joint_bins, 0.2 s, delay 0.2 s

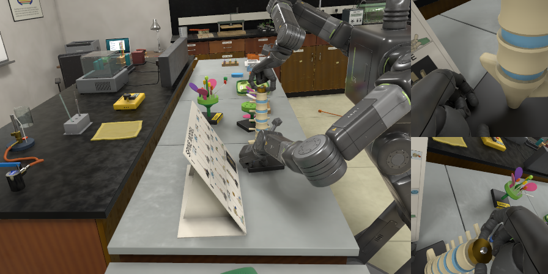R joints 121 26 -108 127 87 -99 139, 363 -117 286, 0 1 -100, 72 -69 0, 14, tips 10 27 106, 20 66 108, 7 46 62, -11 43 56, -22 42 51. L joints 58 28 -93 99 42 -33 66, 388 -69 18, -25 -43 -87, -87 50 0, 16, tips 17 -25 106, 17 -68 108, 6 -43 74, -10 -40 66, -22 -39 59. Torso joints 387. Base. Camera 443 1063 638, 11 -91 -40, -99 -9 -7

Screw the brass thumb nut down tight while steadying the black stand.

129 128 128 128 129 128 127 42 125 123 130 128 133 130 128 128 128 128 128 128 128 128 128 128 128 128 128 128 128 128 80 128 129 127 128 127 128 128 128 128 128 128 128 128 128 128 128 128 128 128
